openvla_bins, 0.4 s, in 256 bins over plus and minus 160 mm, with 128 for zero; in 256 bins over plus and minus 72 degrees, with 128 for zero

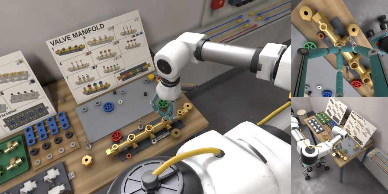R 82 69 781, 4 59 81, -61 65 -45, 7, tips 0 -9 198, 9 5 198, -9 5 198. Base. Camera 769, -3 -59 -81

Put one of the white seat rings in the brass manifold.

128 134 136 128 128 128 0 128 128 128 128 128 128 128 128 128 128 128 128
